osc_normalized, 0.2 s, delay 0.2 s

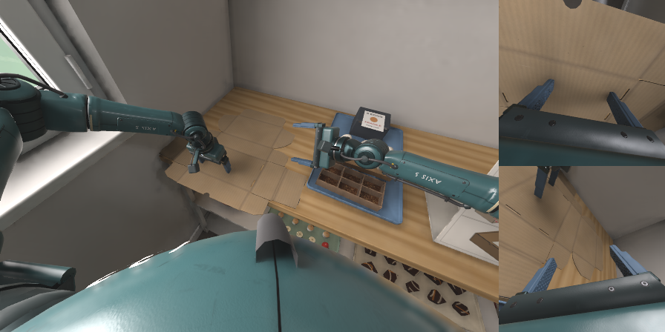R 550 -99 954, 55 73 -41, 53 7 85, 100. L 513 174 857, 22 -8 -97, 33 95 0, 100. Base. Head 6 50. Camera 106 8 1354, 64 7 -77, 10 -99 0

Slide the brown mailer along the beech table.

[0.002, 0.002, 0.003, 0.000, 0.000, 0.000, -0.82, 0.234, -0.082, 0.040, -0.002, 0.008, 0.012, -0.82, 0.000, 0.000, 0.000, 0.000, 0.000]
